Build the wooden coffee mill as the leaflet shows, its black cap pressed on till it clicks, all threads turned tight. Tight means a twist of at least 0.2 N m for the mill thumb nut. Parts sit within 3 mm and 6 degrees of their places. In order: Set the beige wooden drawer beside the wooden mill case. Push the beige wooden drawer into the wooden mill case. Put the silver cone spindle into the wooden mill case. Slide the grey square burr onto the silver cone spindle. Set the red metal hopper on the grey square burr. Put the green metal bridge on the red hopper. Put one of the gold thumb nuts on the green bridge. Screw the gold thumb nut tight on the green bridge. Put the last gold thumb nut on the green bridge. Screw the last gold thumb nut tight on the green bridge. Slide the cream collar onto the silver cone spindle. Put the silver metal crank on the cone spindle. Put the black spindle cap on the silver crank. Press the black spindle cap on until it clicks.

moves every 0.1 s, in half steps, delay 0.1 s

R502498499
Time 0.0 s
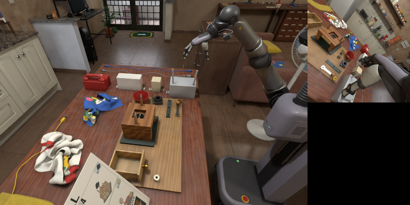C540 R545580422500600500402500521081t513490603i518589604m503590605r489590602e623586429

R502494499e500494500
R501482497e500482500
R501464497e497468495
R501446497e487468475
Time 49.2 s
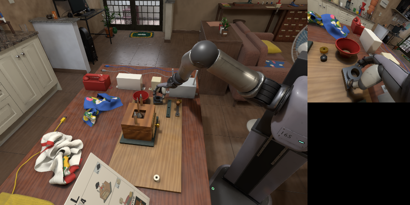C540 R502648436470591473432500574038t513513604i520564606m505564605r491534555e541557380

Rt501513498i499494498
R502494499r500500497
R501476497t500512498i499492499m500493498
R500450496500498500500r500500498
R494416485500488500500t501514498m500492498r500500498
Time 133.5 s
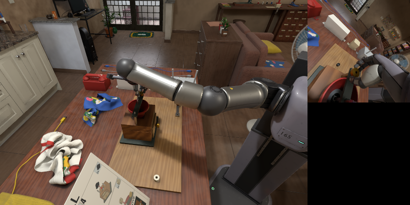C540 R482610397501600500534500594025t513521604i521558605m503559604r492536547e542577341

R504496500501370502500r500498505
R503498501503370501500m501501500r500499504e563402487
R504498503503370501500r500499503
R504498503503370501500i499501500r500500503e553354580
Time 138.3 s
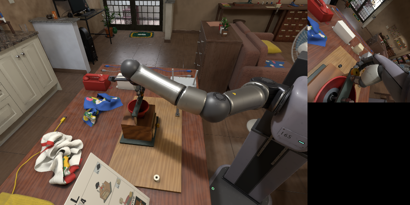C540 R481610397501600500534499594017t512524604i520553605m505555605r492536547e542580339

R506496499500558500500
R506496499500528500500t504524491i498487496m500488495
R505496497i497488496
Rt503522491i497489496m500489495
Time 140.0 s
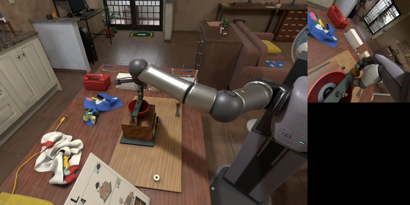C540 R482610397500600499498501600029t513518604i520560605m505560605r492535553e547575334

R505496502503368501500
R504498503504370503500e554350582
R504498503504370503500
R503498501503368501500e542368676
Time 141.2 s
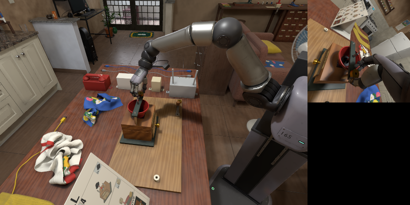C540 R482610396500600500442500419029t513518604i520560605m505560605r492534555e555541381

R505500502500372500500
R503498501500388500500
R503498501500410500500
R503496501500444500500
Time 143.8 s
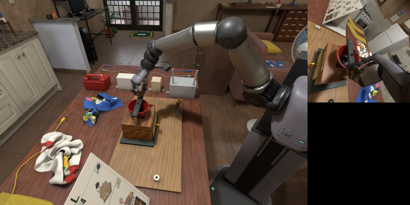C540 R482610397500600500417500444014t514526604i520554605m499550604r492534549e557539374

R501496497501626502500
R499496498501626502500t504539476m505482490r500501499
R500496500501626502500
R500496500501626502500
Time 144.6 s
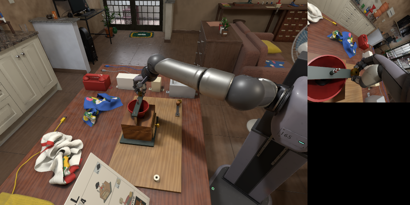C540 R482610397501600500439501579016t508525603i519553605m507554605r491536546e554565331

R504496500503610501500t513540477i498479491m497480490e450570529
R506494499501590502500t516539477m496479489
R506494499500558500500t519537478m497478488
Rt520536479
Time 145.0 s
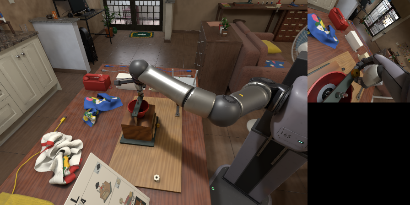C540 R481610397500600501501499600013t500528602i518552604m507555605r491536546e546579334

hold
R510494497t522536479i499482491m498479489
hold
R508494498498504501500t522536479
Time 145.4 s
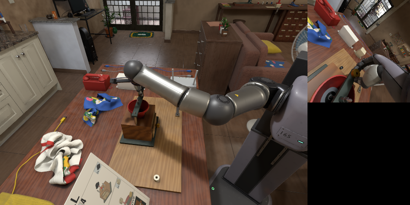C540 R481610397501600502513498599013t501527602i518552605m506555605r491536546e544580336

R505496497498526501500t521536479
R504496498498550501500t521536479
R504496498496568502500t522535479
R504496498496570502500t522536479
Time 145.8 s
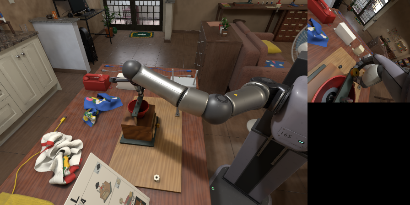C540 R482610397501600502526498597014t504527602i521552604m508555605r491536546e543580338

R504496498498550501500
hold
hold
R504496498498504501500i496481491m496478488
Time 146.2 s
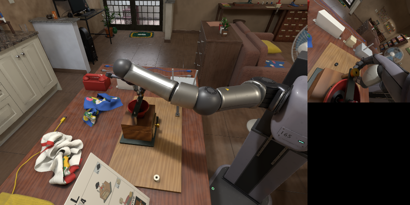C540 R482610397501600501554499584014t504527602i521552604m509555605r491536546e538580346

hold
R504496498498504501500
R499494503500510500500t520532481i489478489m501486492
R498496505500518500500t519529484m502490495
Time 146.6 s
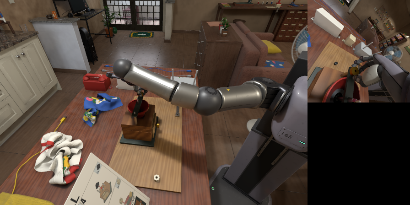C540 R482610396501600501555499583009t508529603i528552604m502550603r491536546e538580346

R497496508498524501500t518526486i489478490m502496499
R497496508499526503500t517524487i490477490m502497498
R497496506499518503500t517523489i496477491m501498499
Rt506526487i503483494m500495497
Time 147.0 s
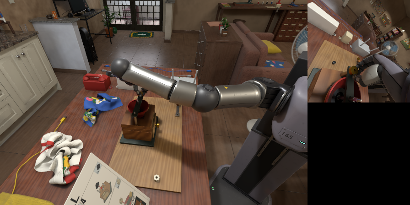C540 R483610395501600500565499576008t510530603i514555605m504545602r491536546e537580350

Rt506530483i502481493m500494497
Rt505527484
Rt508526485i499477492m500493498
Rt506519491i499483495m500495499
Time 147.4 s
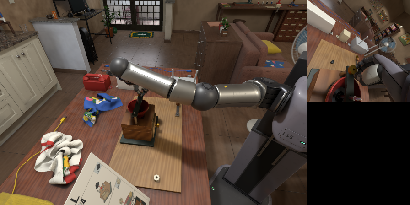C540 R483610395501600500568499573002t508535601i518556605m505543600r491536546e536580352

Rt502506498i500494498m500498499
Rt500495502i500502500m499500499
Rt501494501i500503499m499501498
R490504507t501493502i500504500m500502499
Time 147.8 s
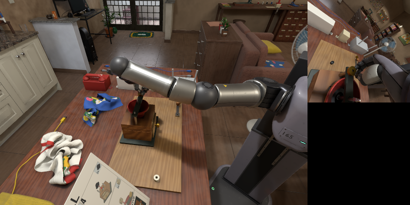C540 R483609396501600500569499573000t507538600i518556606m505545602r491536546e536579352

Rt502493501i500504499m500503499
Rt504478504i500512500m500516503r500499504
Rt506472504i501509500m500521503r501497505
Rt507473503i502504500m501524504r501498506
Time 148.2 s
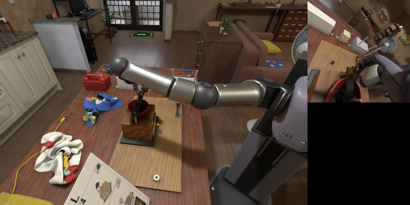C540 R483609396501600500568499573007t507534600i518561605m505547601r491536546e536579352

Rt503491501i502498500m501515503r500499505
R504494500t500502500m500502501r500500504
R508472498500500500500t499506500m500496500e504476507
R512454505500502500500m500495500e506462512
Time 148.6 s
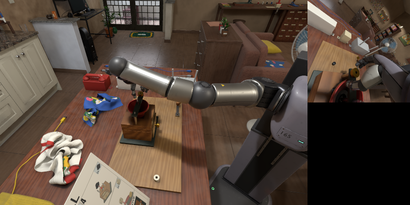C540 R482610397501600500568499573047t513509604i520566605m505570605r492534554e536579353

R538460525500510500500e512460496
R569478550500518500500e517476476
R597498565500526500500e517488464
R610508573500530500500e515496468
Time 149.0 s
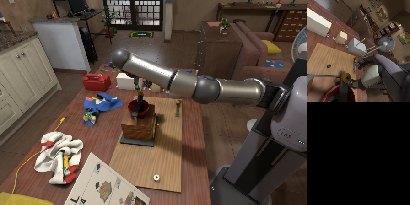C540 R487604401501600500572500570040t513513604i520565605m505566605r492534555e538573352

R615514578500532500500e509498479
R614516580500530500500e503498494
R610524578502530499500e498506501
R604538570502528499500e493512508
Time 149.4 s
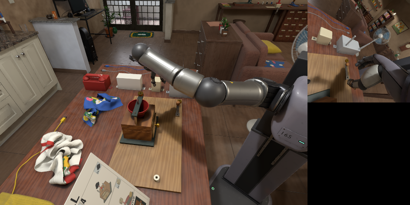C540 R506606414500600499583500556040t513513604i520565605m505565605r492534555e540572347

R590564559502524499500e488524511
R573590550500520500500e484534513
R562608542500516500500e481542516
R556616538500516500500e481548519
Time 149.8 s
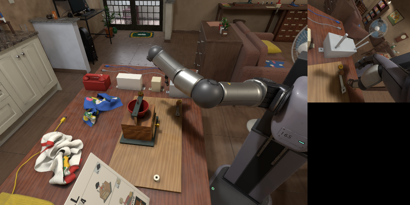C540 R521614424500600500590500544040t513513604i520565605m505565605r492534555e538576349

R555616537502516499500
R552610534502514499500
R540594524500510500500
R526574516500506500500
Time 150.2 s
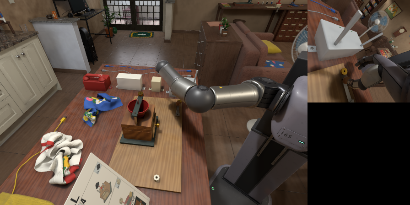C540 R531637432501600500594499534040t513513604i520565605m505565605r492534555e535584353

R513544507
hold
hold
R502498499501500502500
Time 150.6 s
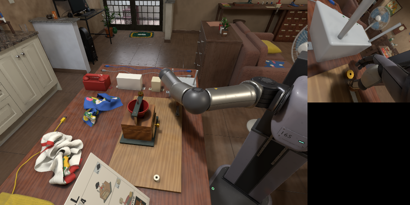C540 R535647434501600500595499531040t513513604i520565605m505565605r492534555e534588355

hold
hold
hold
R501510497
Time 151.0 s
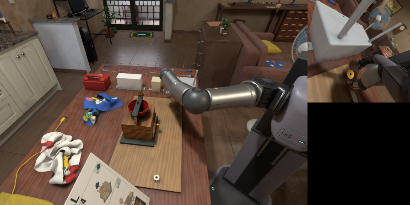C540 R535647434500600500595500531040t513513604i520565605m505565605r492534555e534587355

R500520500
R500528500
R500528500
R502518499
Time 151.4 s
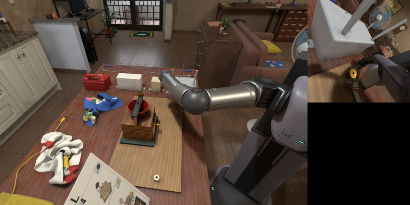C540 R534651434500600500595500531040t513513604i520565605m505565605r492534555e534589355

hold
hold
hold
Rt500503500i500496500m500496500
Rt500504500i500495500m500495500
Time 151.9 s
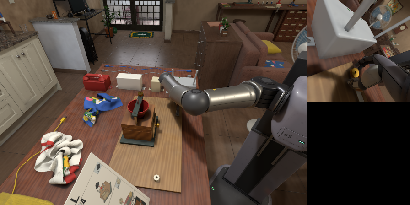C540 R534652434500600500595500531040t513513604i520565605m505565605r492534555e533590356

Rt500504500i500495500m500495500
Rt500504500i500495500m500495500
Rt500504500i500495500m500495500
Ri500495500m500495500
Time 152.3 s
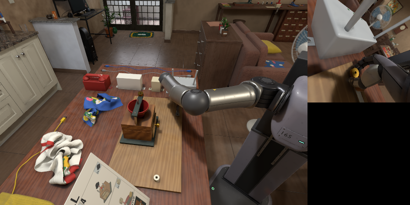C540 R534652434500600500595500531029t513518604i520559605m505559605r492534555e533590356

Rt500504500i500494500m500495500
Ri500494500m500495500
Rt500504500i500494500m500495500
Ri499498499m500499499
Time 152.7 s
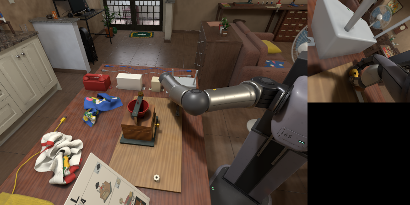C540 R534652434500600500595500531021t513520604i520553606m505554605r492534555e533590356

Rt500511497i499496498m500497498r500500498
Rt501517495i499494497m500494497
R502494499t501517495i499493497r500500497
R501474497t501517495i499491497m499491496
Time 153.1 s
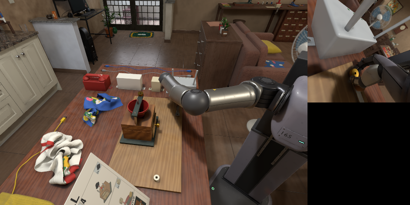C540 R534652434500600500595500531018t513522604i520552605m506553605r492534553e533590356

R496448493500492500500m499491497r500500498
R485420481500472500500r500500498e517468459
R473398465500452500500i498492498r500500498e531454434
R467386454500438500500e542448421
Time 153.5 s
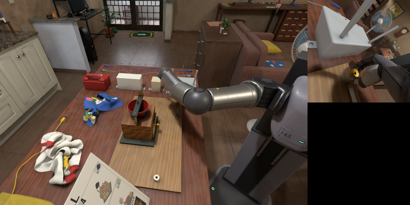C540 R533643433500600500592500540018t513522604i521552605m505553605r492534551e535586353

R462380450500430500500r500500498e551440424
R461380451500428500500e556438430
R460380449500428500500e561434439
R460380449500428500500r500501499e564434449
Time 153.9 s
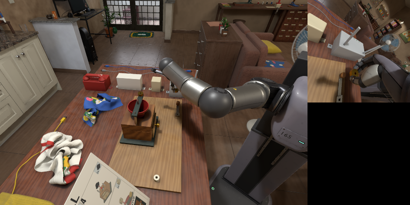C540 R525622424500600500567500574018t513522604i520552605m505553605r492534549e543576339

R460382449500428500500
R462398450500428500500
R462420450500426500500
R461452451500426500500r500501499
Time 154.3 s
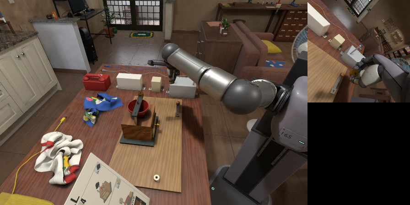C540 R518603415500600500529500596018t513522604i520552605m505553605r492535548e554564331

R460476449500426500500
R460492449500428500500
R460496449500428500500e550464492
R460498449501428502500
